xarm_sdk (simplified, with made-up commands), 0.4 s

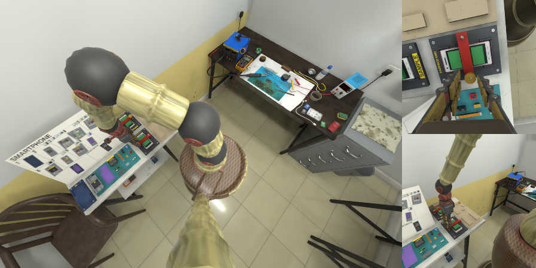R 507 123 898, 0 0 -100, -92 38 0, 36. Camera 7 146 1736, 17 -32 -93, -87 -49 1
arm.set_servo_cartesian([507.4, 122.6, 897.6, -179.9, -0.2, -112.4])
arm.set_gripper_position(233)

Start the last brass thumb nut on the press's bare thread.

arm.set_servo_cartesian([540.1, 46.7, 912.8, -180.0, 0.3, -81.7])
arm.set_gripper_position(247)
